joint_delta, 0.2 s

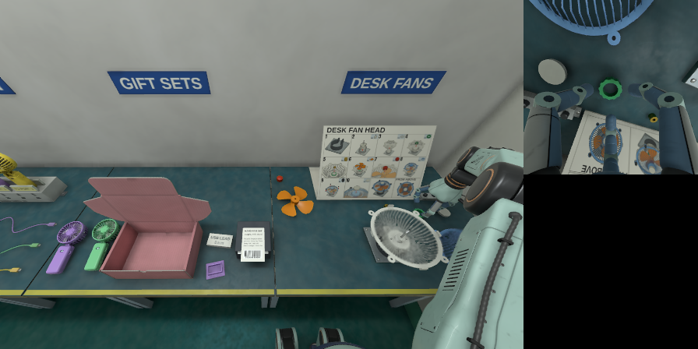R joints 42 57 56 6 61 -127, 470 -445 54, -1 0 -100, 14 99 0, 58, tips 0 -37 146, 32 18 146, -32 19 146. Torso joints 261. Base. Camera 52 210 708, 67 0 -74, 0 -100 0

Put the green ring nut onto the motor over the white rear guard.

R499503503499493496499t500500500i500500500m500500500
